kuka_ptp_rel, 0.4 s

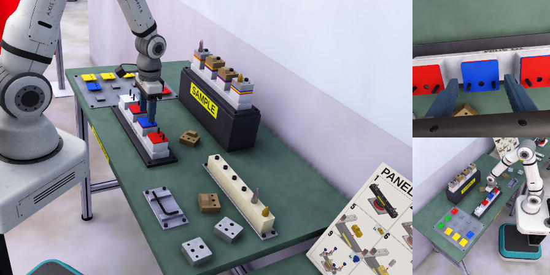R joints 19 18 134 -1 28 14, 402 -121 99, -1 0 -100, 55 84 -1, 62. Torso joints 556. Base. Camera -458 -724 691, 77 35 -53, 48 -87 13

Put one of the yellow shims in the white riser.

PTP_REL {A1 -7.05, A2 -2.11, A3 -3.54, A4 0.07, A5 5.55, A6 6.99}
GRIP(65.0)
